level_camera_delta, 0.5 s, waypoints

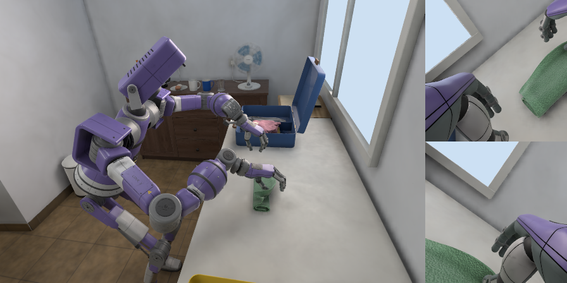R 189 629 733, 44 89 -7, 88 -45 -14, 40, tips 15 19 124, 21 74 126, 4 74 125, -12 75 122. L 157 603 976, 8 100 -4, -92 9 38, 31, tips 15 -24 124, 21 -70 125, 4 -70 125, -12 -70 121. Base. Camera 690, -4 49 87, 100 7 0

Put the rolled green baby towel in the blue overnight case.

R501503467500495505501t500500500i500500500 L500500500500500500501t500500500i500499500m500500500r500500500 B500500500
